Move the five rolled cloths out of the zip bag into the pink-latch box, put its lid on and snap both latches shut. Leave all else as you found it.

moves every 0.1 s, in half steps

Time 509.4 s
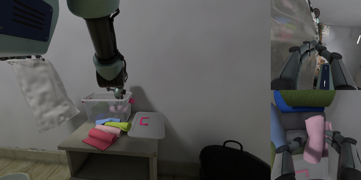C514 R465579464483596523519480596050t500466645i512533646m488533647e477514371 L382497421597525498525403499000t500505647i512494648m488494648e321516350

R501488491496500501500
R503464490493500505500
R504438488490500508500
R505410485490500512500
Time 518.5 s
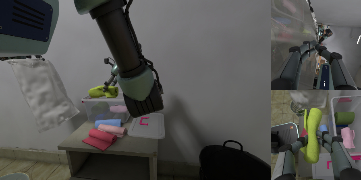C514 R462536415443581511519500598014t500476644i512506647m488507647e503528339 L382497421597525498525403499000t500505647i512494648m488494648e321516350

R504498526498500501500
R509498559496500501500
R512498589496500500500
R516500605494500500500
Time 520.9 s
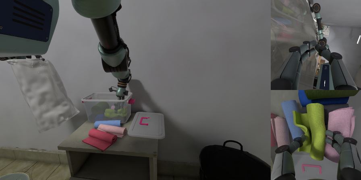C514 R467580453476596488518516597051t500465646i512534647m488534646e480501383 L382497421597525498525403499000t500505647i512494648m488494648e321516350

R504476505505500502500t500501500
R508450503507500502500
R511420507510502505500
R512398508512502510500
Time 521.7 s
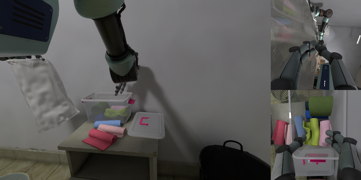C514 R469552455460591504519503598050t500466646i512534647m488533646e490511373 L382497421597525498525403499000t500505647i512494648m488494648e321516350

R465456424511500530500t500491500i500509500m500509500
R458480405505500519500t500482500i500517500m500517500
R459496391500500513500t500476500i500524500m500524500
R466500387500500511500t500474500i500526500m500526500
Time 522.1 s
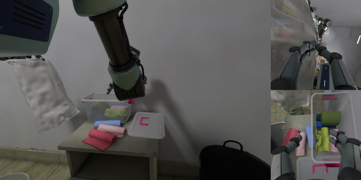C514 R461544437444582511519500598082t500449646i512549647m488549647e493523356 L382497421597525498525403499000t500505647i512494648m488494648e321516350

R472502387501498508500t500478500i500520500m500524500
R473508384500498506500t500487500i500515499
R480530401500500500500t500492499
R491564424500504489500t500496499
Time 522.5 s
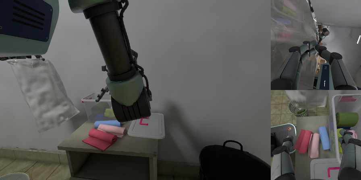C514 R456545417441580512519499598126t500428646i512571647m488572647e494531335 L382497421597525498525403499000t500505647i512494648m488494648e321516350

R500590449499504479500t500498499
R506604459499506475500
R508596471499504475500
R509576478500504478500
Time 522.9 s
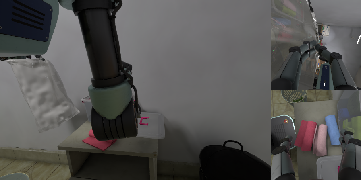C514 R457566406455588514522496597126t500426645i512573646m488573647e485534321 L382497421597525498525403499000t500505647i512494648m488494648e321516350

R505548485501502485500
R503522490500502494500
hold
hold
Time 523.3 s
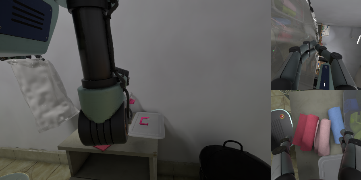C514 R458572404461591514523495597126t500426645i512573646m488573647e481534318 L382497421597525498525403499000t500505647i512494648m488494648e321516350

R500500500t500501500
R500518500
R500538500500502500500
R501552497
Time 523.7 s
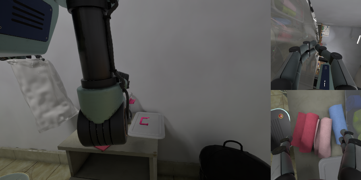C514 R458578405461591514524495597126t500427645i512573646m488573647e480534317 L382497421597525498525403499000t500505647i512494648m488494648e321516350

R501552497501502497500
R499550498
R497544499
R498540501
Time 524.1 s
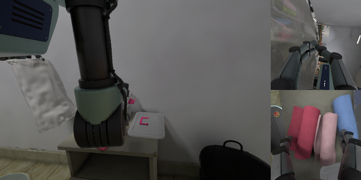C514 R458588404463592515524494597126t500427645i512573646m488573647e479534316 L382497421597525498525403499000t500505647i512494648m488494648e321516350

R500534500
R500522500
hold
hold
Rt500505500i500495500m500497500
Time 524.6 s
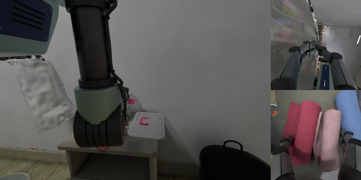C514 R457592405463592515524494597126t500428645i512571647m488572647e479534316 L382497421597525498525403499000t500505647i512494648m488494648e321516350

Rm500496500
Rt500505500i500495500m500496499
Rt500503500i500495500m500496499
Rt500503500i500495500m500496500
Rt500503500i500495500m500495500
Ri500495500m500495500
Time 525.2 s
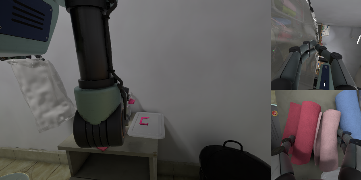C514 R457592405463592515524494597111t500435646i512563647m488565647e479534316 L382497421597525498525403499000t500505647i512494648m488494648e321516350

Rt500503500i500495500m500495500
Rt500503500i500495500m500495500
Rt500503500i500495500m500495500
Rt500503500i500495500m500495500
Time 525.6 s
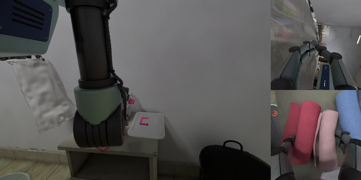C514 R457592405463592515524494597102t500439646i512557647m488558647e479534316 L382497421597525498525403499000t500505647i512494648m488494648e321516350

Rt500503500i500495500m500495500
Rt500504500i500495500m500495500
Rt500504500i500495500m500495500
Rt500504500i500495500m500495500
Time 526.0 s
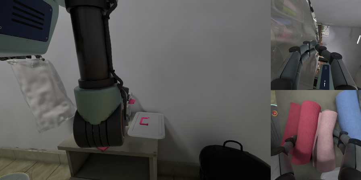C514 R457592405463592515524494597092t500443646i512552646m488553647e479534316 L382497421597525498525403499000t500505647i512494648m488494648e321516350

Rt500504500i500495500m500495500
Rt500504500i500495500m500495500
Rt500504500i500495500m500495500
Rt500504500i500495500m500495500
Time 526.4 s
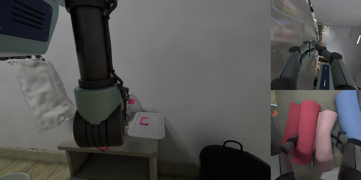C514 R457592405463592515524494597082t500447646i512546646m488547646e479534316 L382497421597525498525403499000t500505647i512494648m488494648e321516350

Rt500505500i500495500m500495500
Rt500505500i500495500m500495500
Rt500505500i500495500m500495500
Rt500504500i500495500m500495500
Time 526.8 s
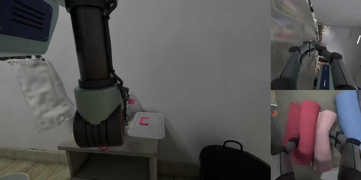C514 R457592405463592515524494597073t500452646i512542646m488542646e479534316 L382497421597525498525403499000t500505647i512494648m488494648e321516350

Rt500504500i500495500m500495500
Rt500504500i500495500m500495500
Rt500505500i500495500m500495500
Rt500505500i500495500m500495500
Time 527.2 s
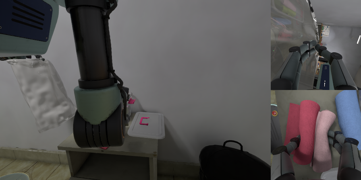C514 R457592405463592515524494597063t500456646i512537646m488536647e479534316 L382497421597525498525403499000t500505647i512494648m488494648e321516350

Rt500505500i500495500m500495500
Rt500505500i500495500m500495500
Rt500505500i500495500m500495500
Rt500505500i500495500m500495500
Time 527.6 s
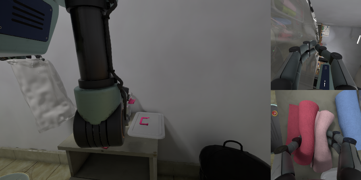C514 R457592405463592515524494597054t500461646i512533647m488532647e479534316 L382497421597525498525403499000t500505647i512494648m488494648e321516350

Rt500505500i500495500m500495500
Rt500505500i500495500m500495500
Rt500505500i500495500m500495500
Rt500505500i500495500m500495500
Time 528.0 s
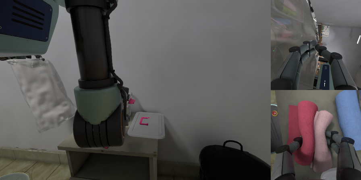C514 R457592405463592515524494597046t500465646i512528647m488528647e479534316 L382497421597525498525403499000t500505647i512494648m488494648e321516350

Rt500506500i500494500m500494500
Rt500506500i500494500m500494500
Rt500506499i500494499m500494499
Rt500501499i500493499m500493499
Ri500493499m500493499
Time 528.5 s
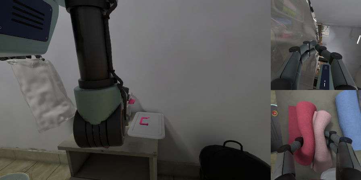C514 R457592405463592515524494597038t500468646i512524647m488523647e479534316 L382497421597525498525403499000t500505647i512494648m488494648e321516350

Ri500493499
Rt500501500i500493500m500494500
Rt500501500m500494500
Rt500501500i500493499m500493499
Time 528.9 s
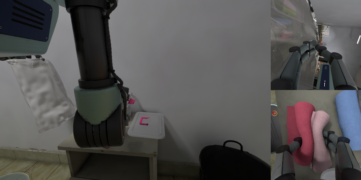C514 R457592405463592515524494597038t500465646i512520648m488520648e479534316 L382497421597525498525403499000t500505647i512494648m488494648e321516350

Rt500501500i500491499m500492499
Rt500501500m500492499
Ri500492499m500492499
Rt500501499i500491498m500492498
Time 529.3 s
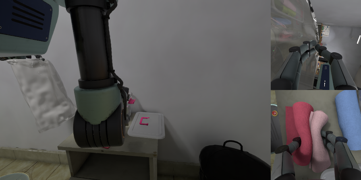C514 R457592405463592515524494597037t500462646i512516648m488516648e479534316 L382497421597525498525403499000t500505647i512494648m488494648e321516350

Rt500501499i500491498m500491498
Rt500501500i500491499m500492499
R499496498501500502500t500501500i500492499m500492499
R500476500500500504500t500501500i500491499m500492499
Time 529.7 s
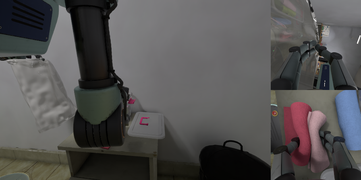C514 R457591405462591515524494597036t500458646i512511649m488512648e479534316 L382497421597525498525403499000t500505647i512494648m488494648e321516350

R501452502500500506500t500500499i500490498m500491499
R501424508501498508500t500500499i500490498m500491499
R500408511500498511500t500501500i500494498m500495498
R497400516500498513500t500507500i500493496m500494496
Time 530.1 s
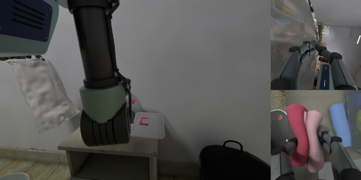C514 R457581406458590515524495597036t500453645i512506649m488507649e483534318 L382497421597525498525403499000t500505647i512494648m488494648e321516350

R497402516499498513500t500501501i500495498m500495498
R497402520499498513500t500507500i500491496m500492497
R498400522499498513500t500512499i500488495m500488495
R497402520500498513500t500517499i500486494m500486494
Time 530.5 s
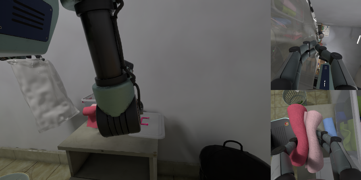C514 R456558410449585514523498597033t500454645i512504647m488504647e488533327 L382497421597525498525403499000t500505647i512494648m488494648e321516350

R497406520500498513500
R497424516500498511500t500515499i500488494
R498444511498498507500t500505500i500496498m500497499
R500470504500500504500t500510499i500492496m500493497
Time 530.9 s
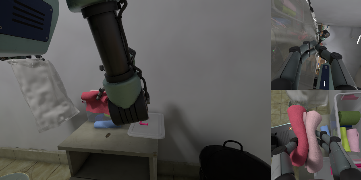C514 R456543414444582513522500598030t500455645i512502647m488502647e493531336 L382497421597525498525403499000t500505647i512494648m488494648e321516350

R501486502t500516498i500488494m500489494
Rm500489494
hold
hold
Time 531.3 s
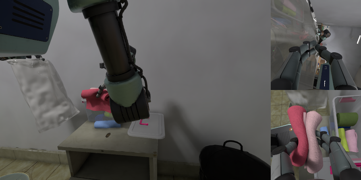C514 R456541414443581513522500598029t500456645i512502647m488502646e494531336 L382497421597525498525403499000t500505647i512494648m488494648e321516350

Rt500506500i500495498m500497499
Rt500511499i500492496m500493497
Rt500516499i500488494m500490495
Ri500488494
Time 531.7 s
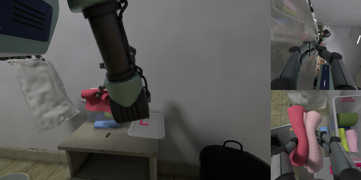C514 R456541414443581513522500598031t500455645i512503647m488503647e494531336 L382497421597525498525403499000t500505647i512494648m488494648e321516350

hold
hold
Rm500489495
hold
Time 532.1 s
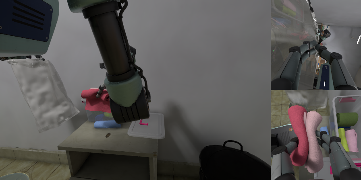C514 R456541414443581513522500598029t500456645i512503647m488503647e494531336 L382497421597525498525403499000t500505647i512494648m488494648e321516350

hold
hold
hold
hold
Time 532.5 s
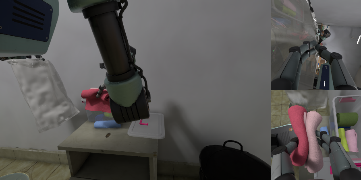C514 R456541414443581513522500598029t500456645i512503647m488502647e494531336 L382497421597525498525403499000t500505647i512494648m488494648e321516350

hold
hold
hold
hold
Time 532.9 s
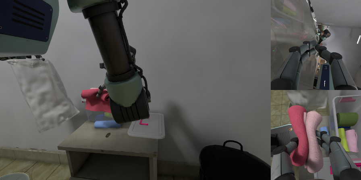C514 R456541414443581513522500598029t500456645i512503647m488502647e494531336 L382497421597525498525403499000t500505647i512494648m488494648e321516350

hold
hold
hold
hold
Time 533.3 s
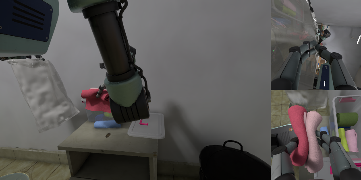C514 R456541414443581513522500598029t500456645i512503647m488502647e494531336 L382497421597525498525403499000t500505647i512494648m488494648e321516350

hold
hold
hold
hold
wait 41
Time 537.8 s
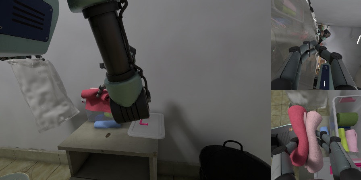C514 R456541414443581513522500598029t500456645i512503647m488502647e494531336 L382497421597525498525403499000t500505647i512494648m488494648e321516350

R505498524
R512498553502500499500
R518500581
R521500595502500499500
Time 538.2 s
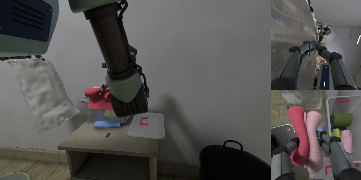C514 R457541421443581513522499598029t500456645i512503647m488502647e493528344 L382497421597525498525403499000t500505647i512494648m488494648e321516350

R521498601504500499500
R521498601503500497500
R521504601504500494500
R520514599504500488500
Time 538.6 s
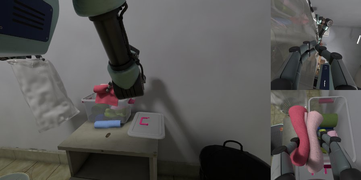C514 R462542445444582514521498598029t500456645i512503647m488502647e492520362 L382497421597525498525403499000t500505647i512494648m488494648e321516350

R515542580504502477500
R509568559504504466500
R505586537503504458500t500515498i500488494
R502588523503504456500
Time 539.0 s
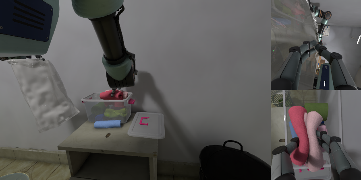C514 R464555459462591516521492597029t500457645i512503647m488503647e484514371 L382497421597525498525403499000t500505647i512494648m488494648e321516350

R499578509502504465500
R499564503502504476500
R500552500501502485500t500502500i500497499m500498499
R501544497498502490500t500505500i500496498m500497498
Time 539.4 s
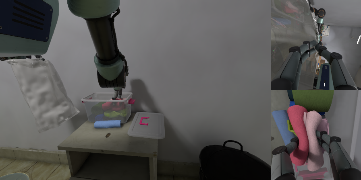C514 R464568461479596517521488597029t500457645i512503647m488503647e477514371 L382497421597525498525403499000t500505647i512494648m488494648e321516350

R501524497t500503501i500508501m500508501
Rt500498500i500528501m500528501
R499496496500500500500t500494500i500540499m500541499
Rt500493500i500534498m500536498
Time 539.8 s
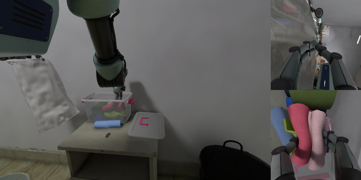C514 R465573460482597516521488597050t500454646i512521650m488521649e477514371 L382497421597525498525403499000t500505647i512494648m488494648e321516350

R500496496498500501500i500525497m500524497
R500496496t500498500i500512498m500510498
R500494496498500501500i500505499
Rt500501500
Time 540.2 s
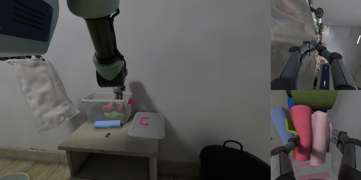C514 R464572460482597515521489597085t500448646i512550647m488550647e477513371 L382497421597525498525403499000t500505647i512494648m488494648e321516350

R500496496498500501500
R500492496498500501500
R503470492495500504500
R507442489495500510500
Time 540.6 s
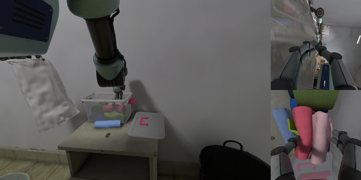C514 R464570459481597513521492597085t500449646i512551647m488551647e477513372 L382497421597525498525403499000t500505647i512494648m488494648e321516350

R510416486495500521500
R509402479497498531500
R509400473500498540500
R502412461502498546500
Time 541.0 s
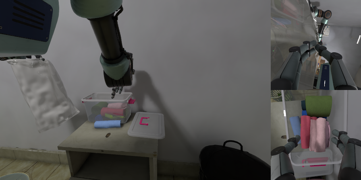C514 R465552455463592511522497598085t500449646i512551647m488551647e485514371 L382497421597525498525403499000t500505647i512494648m488494648e321516350

R491440435501498538500
R478472412500498523500t500495500i500504500m500504500
R470492398501500515500t500487500i500512500m500513500
R471498394502500510500t500487500i500512500
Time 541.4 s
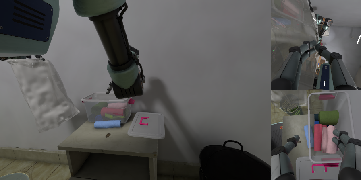C514 R462543440446583512522499598095t500443646i512555647m488556647e492522358 L382497421597525498525403499000t500505647i512494648m488494648e321516350

R472500391501500508500
R472500393500498506500
R471506395500498506500
R471516406501494502500
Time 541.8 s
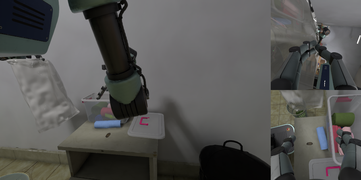C514 R456544418442580513521499598111t500435646i512563647m488563647e493530338 L382497421597525498525403499000t500505647i512494648m488494648e321516350

R477548440502486493500
R484582480502478482500
R488602507502474476500
R489600517503474473500
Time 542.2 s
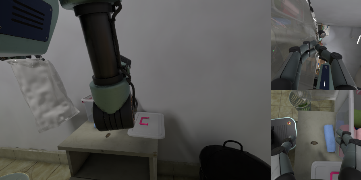C514 R452558411449586508508496600111t500435646i512563647m488563647e482533331 L382497421597525498525403499000t500505647i512494648m488494648e321516350

R493582515504478477500
R496562512504482482500
R498534507
hold
